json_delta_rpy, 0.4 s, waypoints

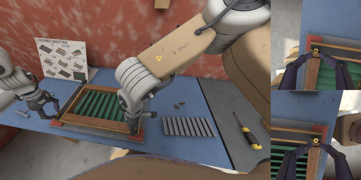R 244 -14 93, -2 0 -100, -98 18 2, 18, tips 0 -17 146, 0 17 146. L 355 389 93, -2 8 -100, 100 -7 -3, 17, tips 0 17 146, 0 -17 146. Base. Camera 98 -6 529, 64 -7 -76, -10 -99 0

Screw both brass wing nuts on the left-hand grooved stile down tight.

{"right": {"position": {"x": -2.6, "y": -3.3, "z": -0.2}, "rotation": {"roll": 0.1, "pitch": -0.7, "yaw": 53.8}, "thumb": {"thumb_x": 0.0, "thumb_y": -0.1, "thumb_z": 0.0}, "index": {"index_x": 0.0, "index_y": 0.0, "index_z": 0.1}}, "left": {"position": {"x": 1.6, "y": 5.7, "z": 0.4}, "rotation": {"roll": -2.4, "pitch": -0.7, "yaw": 53.9}, "index": {"index_x": 0.0, "index_y": -0.6, "index_z": -0.1}}, "base": {"forward": 0.0, "left": -0.2, "turn_left": 0.0}}
